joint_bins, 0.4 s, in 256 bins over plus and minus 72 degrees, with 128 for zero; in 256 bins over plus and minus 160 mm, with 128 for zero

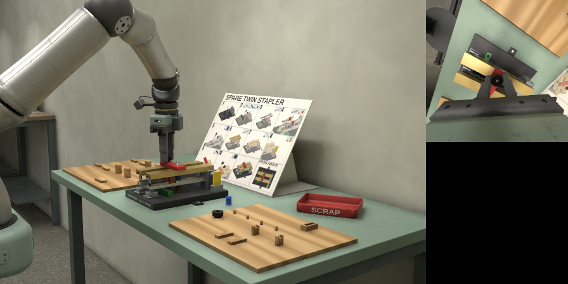R joints 22 44 55 95 -40 63 -81, 565 141 112, 0 0 -100, 82 58 0, 25. Torso joints 486. Base. Camera -118 -1070 373, 56 81 -16, 82 -57 0

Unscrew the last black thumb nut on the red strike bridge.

135 138 144 128 114 136 56 0 128 128 128 128
